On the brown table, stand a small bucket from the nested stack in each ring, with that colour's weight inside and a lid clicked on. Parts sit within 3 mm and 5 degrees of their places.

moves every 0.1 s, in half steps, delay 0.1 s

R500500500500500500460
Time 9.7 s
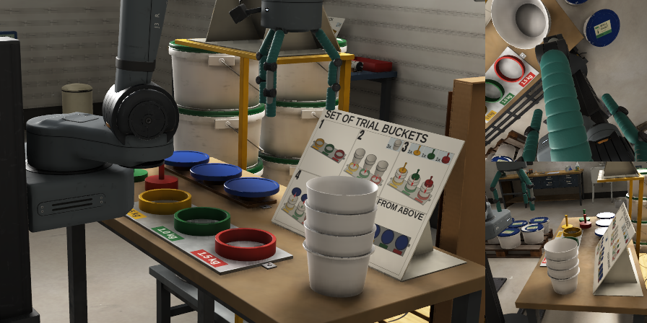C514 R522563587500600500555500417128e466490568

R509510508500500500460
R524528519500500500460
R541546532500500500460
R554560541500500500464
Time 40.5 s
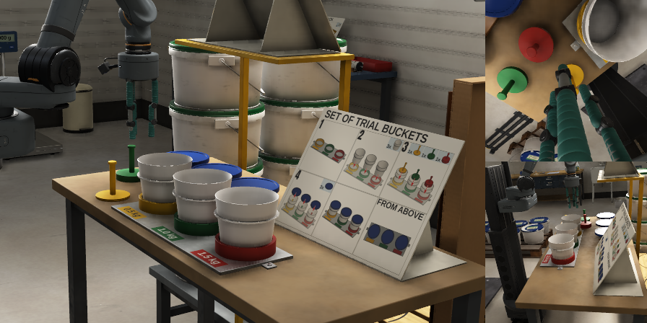C514 R438610751500600500555499416045e415497712

hold
hold
hold
hold
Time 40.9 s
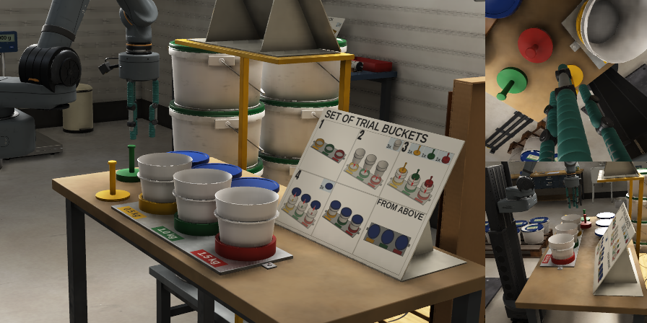C514 R438610751500600500555500416045e415497711

R514514518
R527528536
R541542553
R548548560
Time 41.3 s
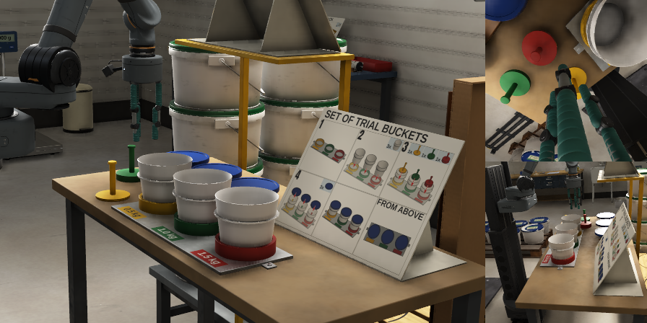C514 R441613754500600500555500416045e418500716

R542542555
R533530541
R518516522
hold
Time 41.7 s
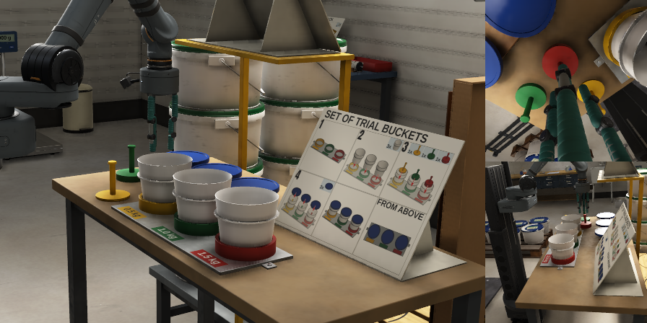C514 R450622766499600499555500416045e425509729

hold
hold
R501518499
R501538499501500499460
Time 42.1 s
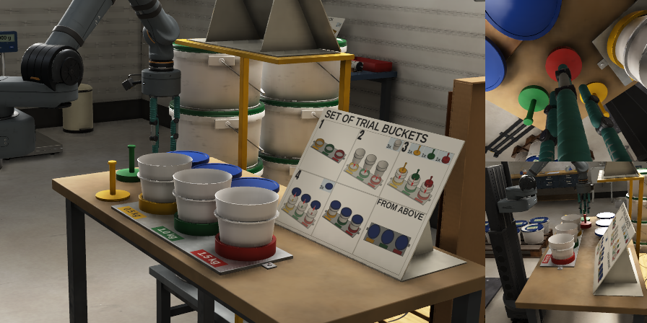C514 R450623766500600500555500416045e426509729

R501544499500500500460
R500536500500500500460
R500520503501500499463
hold
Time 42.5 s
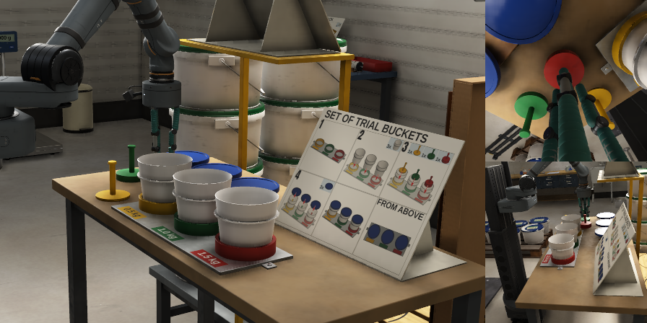C514 R451631766500600500555500416029e428513732

hold
hold
hold
R501476499
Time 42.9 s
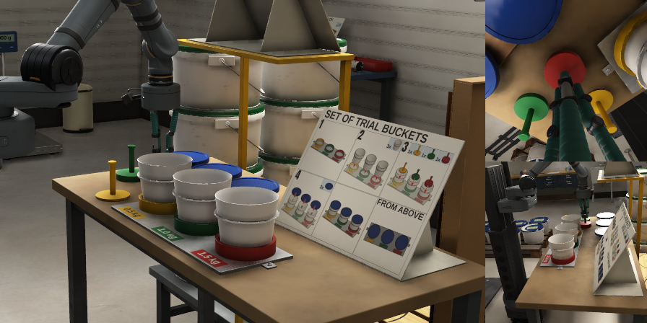C514 R450632766501600500555500416021e428514732

R501450499
R503418497
R502390491
R506380481
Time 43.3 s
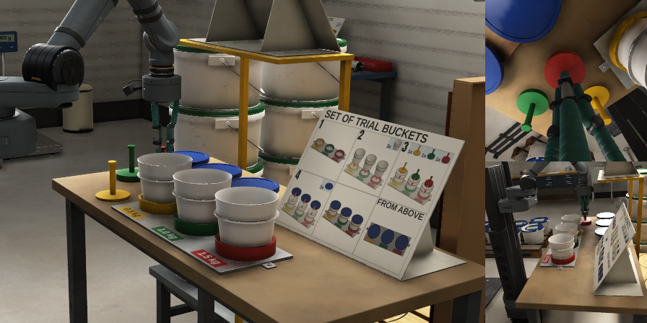C514 R451624766500600500555500416021e426509729

R511384473
R518394457
R524402444
R533414428500500500500
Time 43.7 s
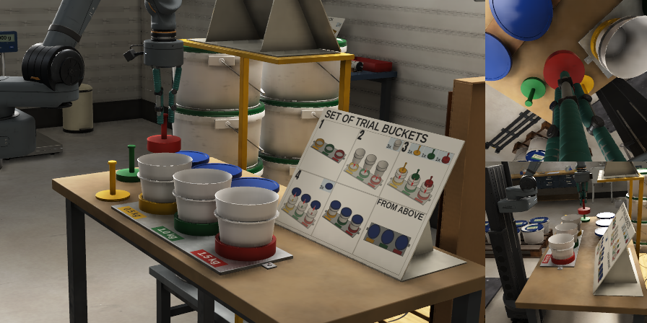C514 R453600760500600500555500416021e421499717

R539430416
R545448406
R546462402
R546472402
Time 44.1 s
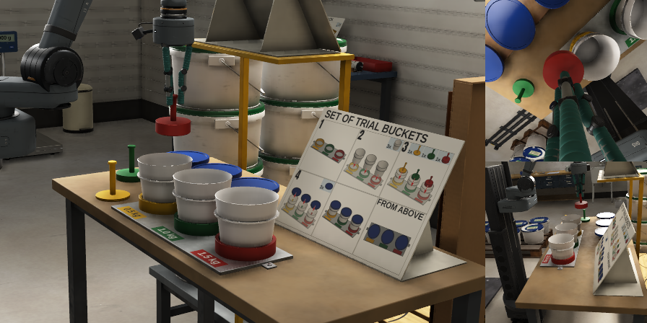C514 R462587743500600500555500417021e419495704

R545478400
R546480399
R546480399
R546480399e519508450
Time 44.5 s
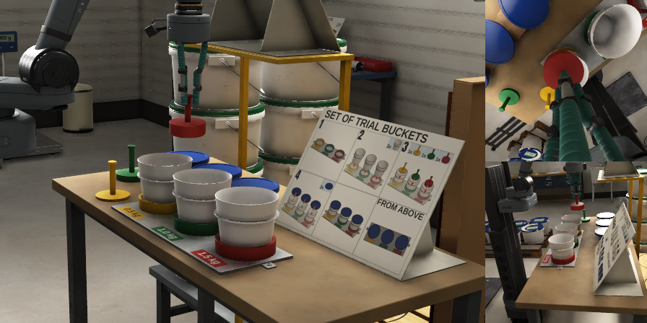C514 R472583721500600500555501417021e421495692

R545482400
R545482400
R546480399
R546480402
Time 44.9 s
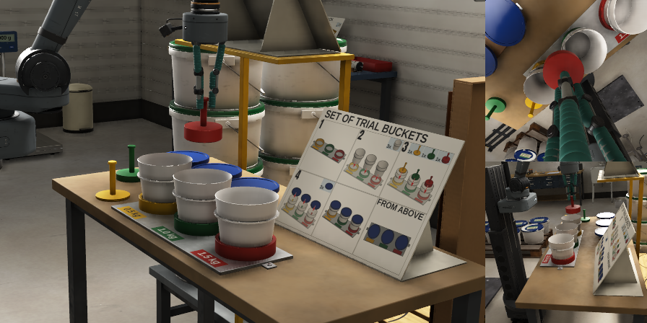C514 R482581699499600500555501417021e426497682

R546482402
R546486402
R545492400
R545504403
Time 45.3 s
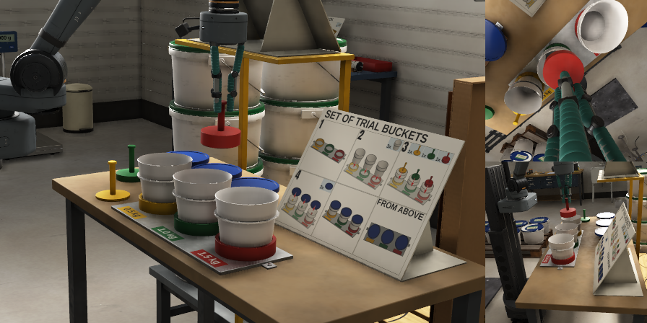C514 R493579677499600500555501417021e434501673

R544520405
R540542417
R532560432
R523578454
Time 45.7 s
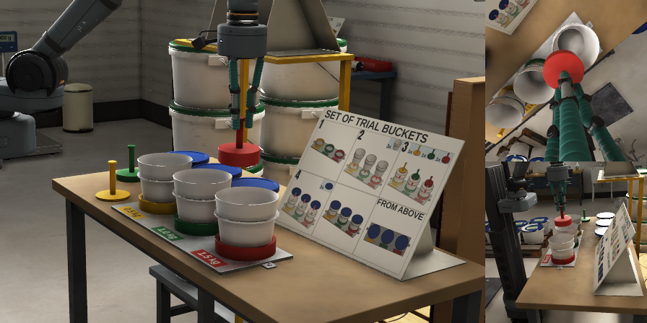C514 R502586657499600501555501417021e443509664

R514590472
R504590490
R500582500
R499562504
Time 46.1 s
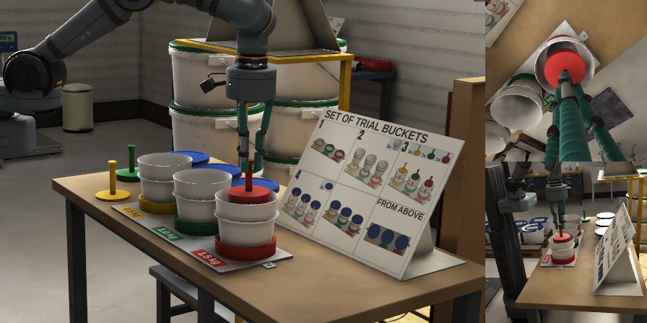C514 R506607649499600500555501416021e449517659

R497542506e508522491
R499516504e503512494
hold
hold
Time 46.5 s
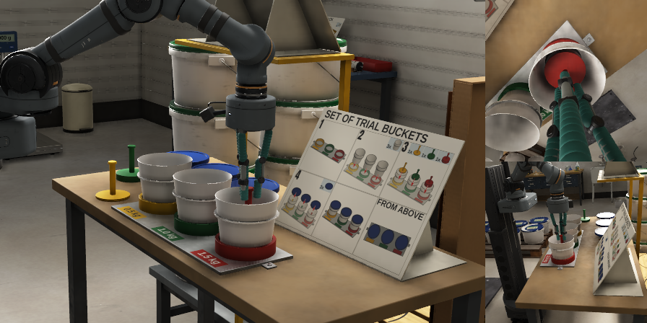C514 R506619649500600500555500416021e452522657

hold
hold
hold
R496488502
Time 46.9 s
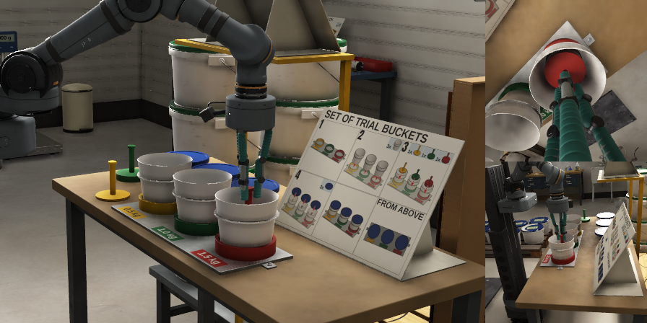C514 R506619650500600500555500416021e452521657

hold
hold
hold
hold
R496506499
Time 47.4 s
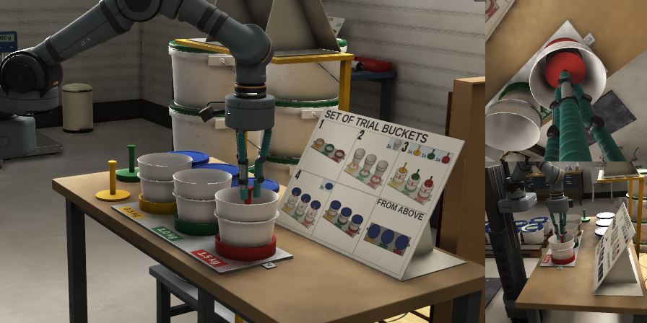C514 R506619650500600500555500416021e451521657

R494520497
R493528496
R496524496
R496516499
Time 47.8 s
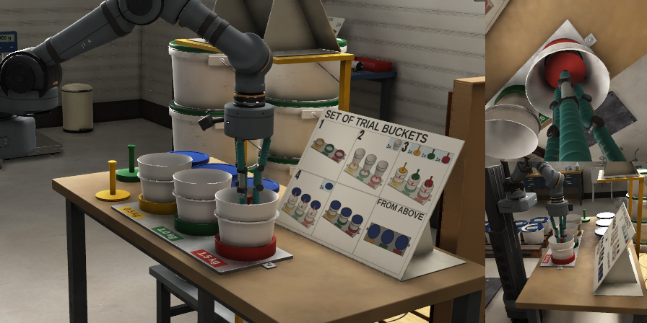C514 R506624649500600500555500417021e452523657

R497516500500500500519
R499508501
R496502502
hold
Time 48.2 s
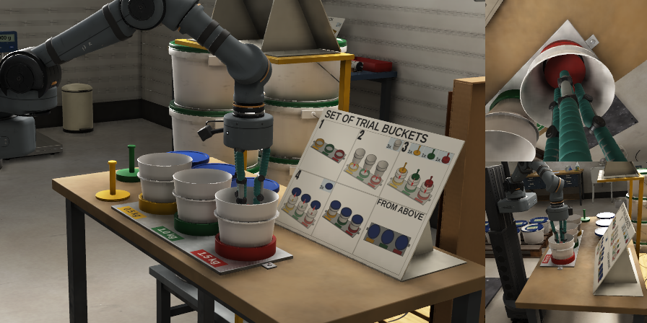C514 R505628649501600500555500416027e454525656

hold
hold
hold
hold
hold
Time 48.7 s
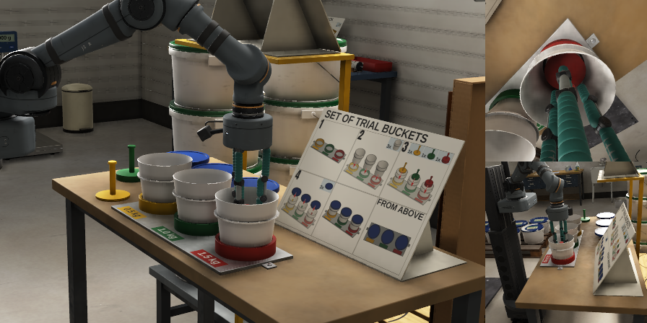C514 R505629649500600500555500416040e454525656

hold
hold
R501502499
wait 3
R499470501500500500505
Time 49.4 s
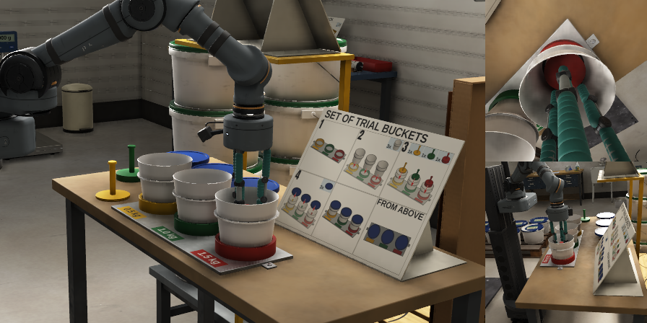C514 R505629649500600500555500416040e454525656

R499440501
R496420504
R491418513
R478430542
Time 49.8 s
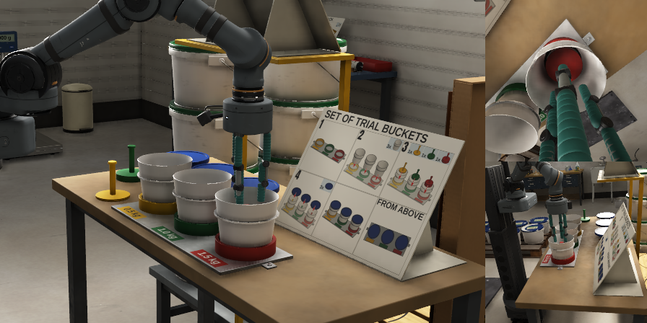C514 R505618649501600500555500416045e451520657

R462448571499502501500
R450466590
R446480597
R445490599501502501500
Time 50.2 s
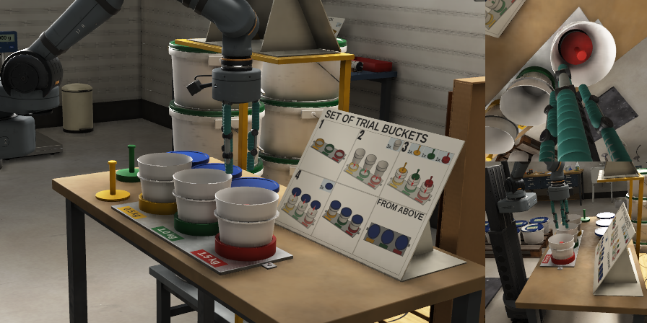C514 R498606662501600500554499416045e442509665

R445494599
R445498599500502503500
R447500600500502503500
R447504600501504501500e474488541
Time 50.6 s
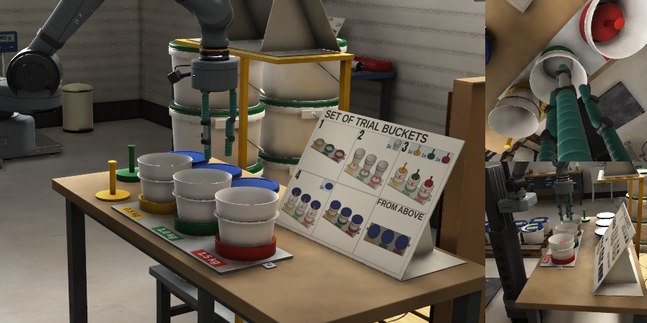C514 R486604684501600500553499415045e434502676

R445506599
R444506595501502501500
R446506597501502501500
R448508599501502501500
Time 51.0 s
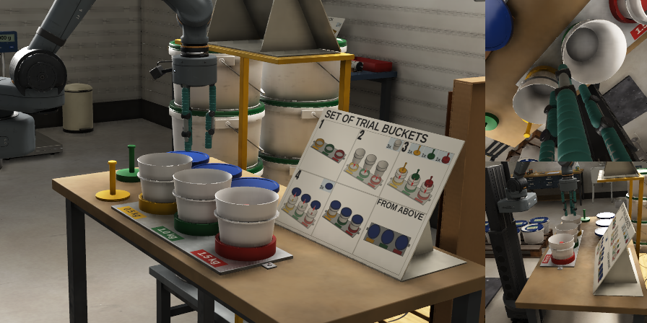C514 R475605705501600500551499414045e428499685

R446510597500502503500
R446512597501502501500
R448512599501504501500
R448512599
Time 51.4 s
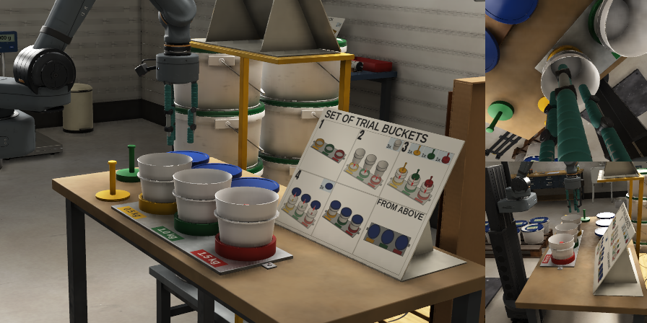C514 R463608727501600500550499413045e424498698

R446514597500502500500
R448516596500502500500
R448516599501502501500
R448518599
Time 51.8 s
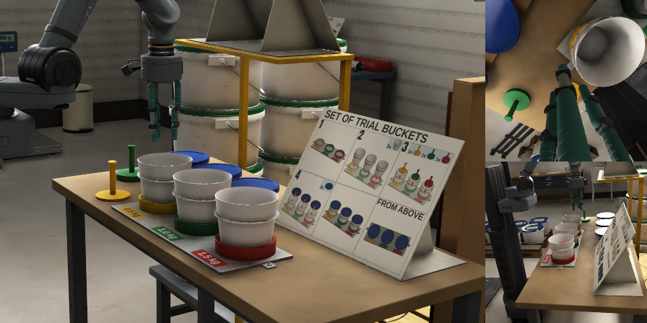C514 R451611748500600499547499412045e422500712

R448518596503502500500
R448520596
R448520596501502499500e481528572
R449524597500502500500e481534572
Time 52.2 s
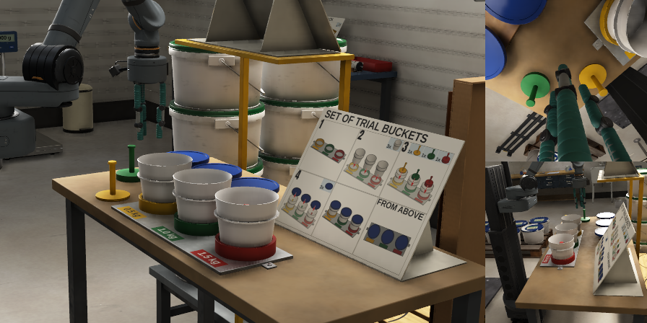C514 R440615769500600500546500411045e418503728

R451526593
R458528576
R471526555503502500500
R486516528
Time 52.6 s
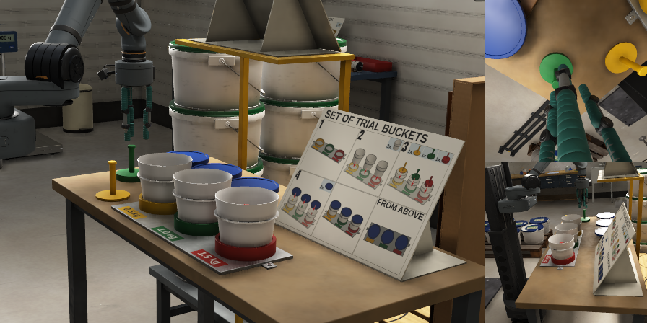C514 R429621789500600499545499411045e414511744

R499504507503500500500
hold
hold
R499520499
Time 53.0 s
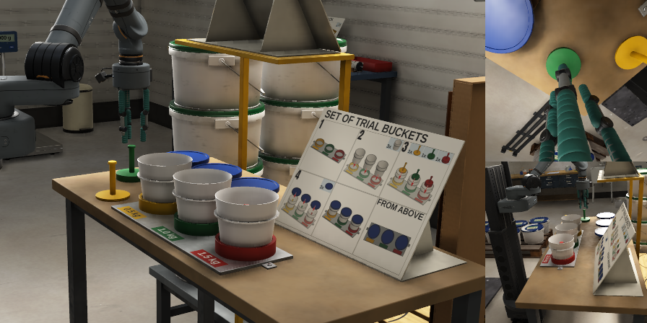C514 R428622792500600500545500410045e413512747

R500540500500500500460
R500546500500500500460
R501538501500500500460
R500522500
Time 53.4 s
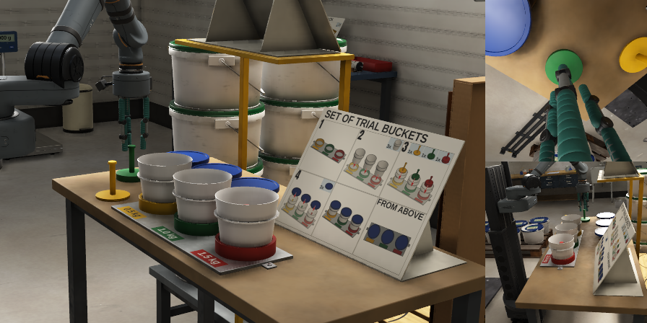C514 R428629792500600500545500411045e414516749

hold
hold
R500500500500500500460
R500500500500500500464
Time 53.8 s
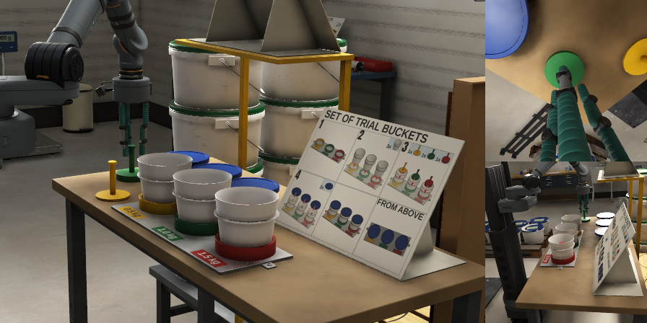C514 R428632792500600500545500411036e414517751

hold
hold
R503478497
R505454494
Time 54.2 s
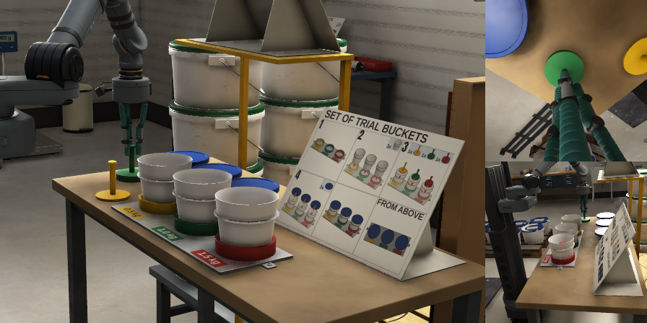C514 R427632792500600500545500411021e414517751

R512430478
R519414455
R531414436
R538420426
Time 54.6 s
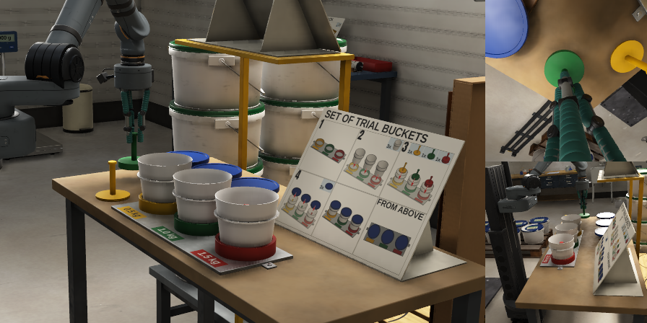C514 R430620787500600500545500411021e414509742

R539430419
R540434417500500500500
R541440413
R544442410
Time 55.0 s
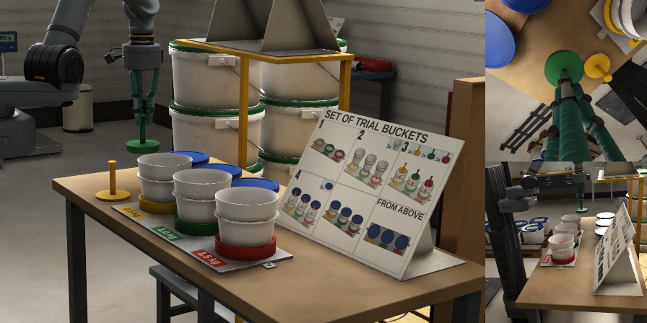C514 R439605771500600500545500411020e415500725

R544446410
R544448410
R545452409
R547454407
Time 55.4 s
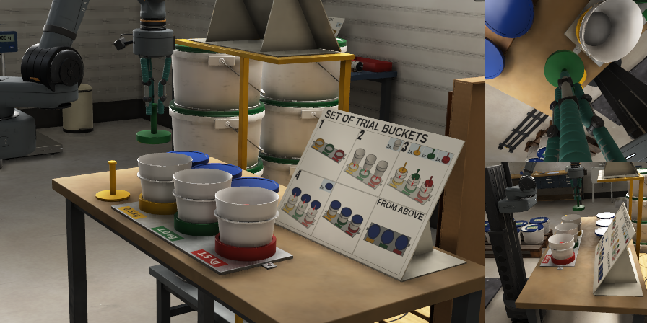C514 R448594751500600500545500411020e415495708

R548458406
R547462407
R547468407
R547474404
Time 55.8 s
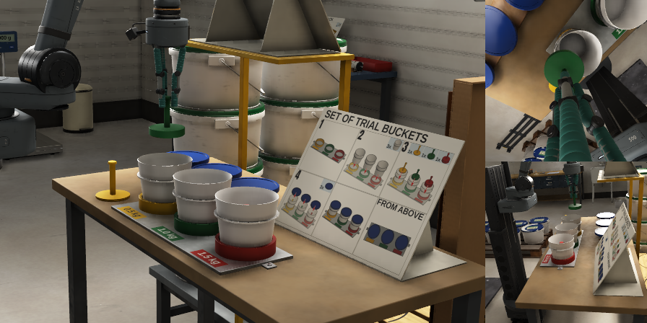C514 R459586731500600500545500411020e415493694

R549480401
R549486401
R549498404e522508455
R547514407
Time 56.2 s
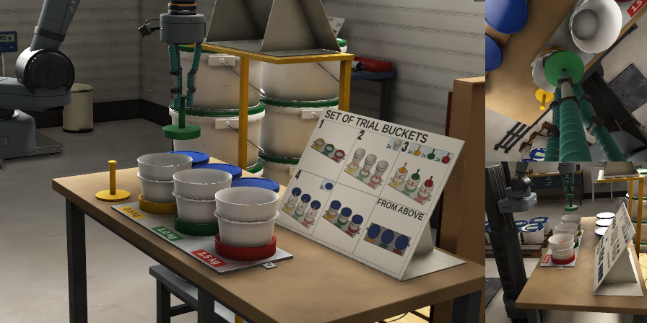C514 R469583710500600501545501411021e417493685

R541534413
R536550425
R527570446
R518586465
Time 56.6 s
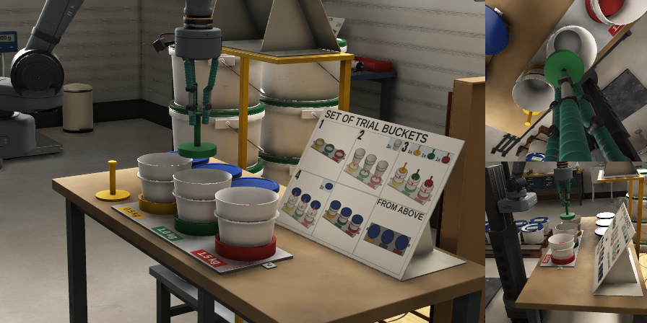C514 R479591691500600501545501411021e424496677

R508590485
R501584496
R497566503
R497546503
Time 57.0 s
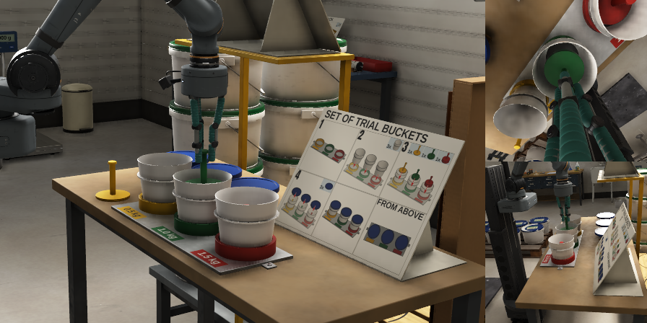C514 R482611686500600500545500411021e434502676

R497520503
hold
hold
hold
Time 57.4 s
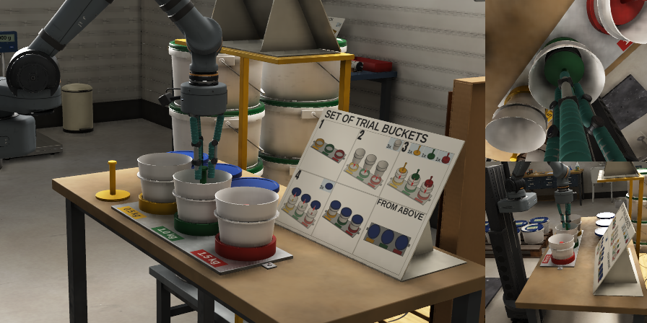C514 R481618686500600500545500411021e437505677

R499512499
R497528497
R497534497
R499528499
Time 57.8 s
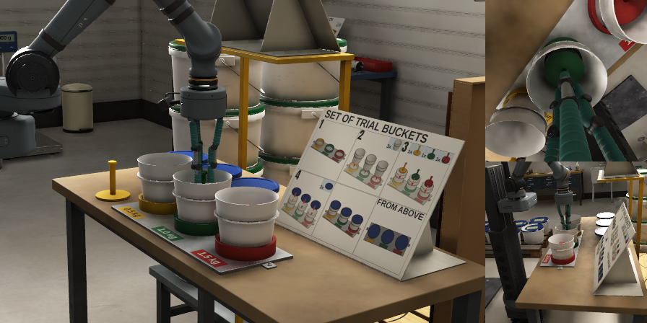C514 R481622686500600500545500411021e439506677

R497520500
R497518500500500500520
R499510501
hold
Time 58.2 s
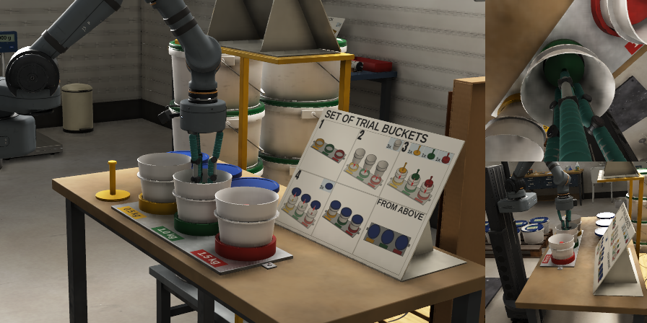C514 R481629686500600500545500411021e442509677

R497500500
hold
hold
hold
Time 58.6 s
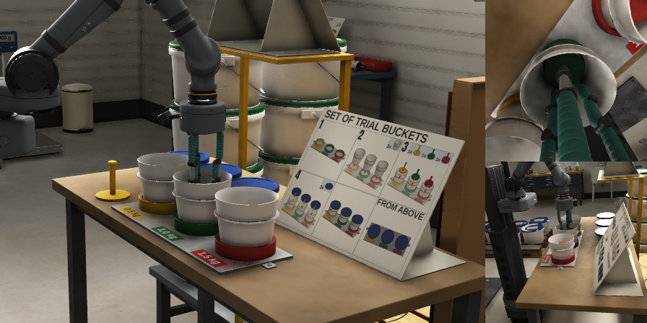C514 R481629686500600500545500411041e442510678

hold
hold
R500472500500500500505
R500440500
R496416502
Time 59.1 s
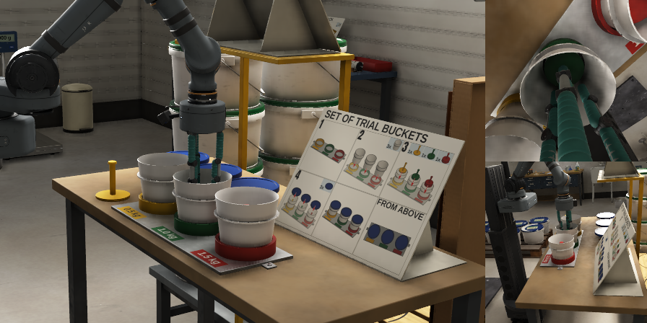C514 R481627686500600500545500411041e441508677

R488408510
R469422531
R447444555
R431470570
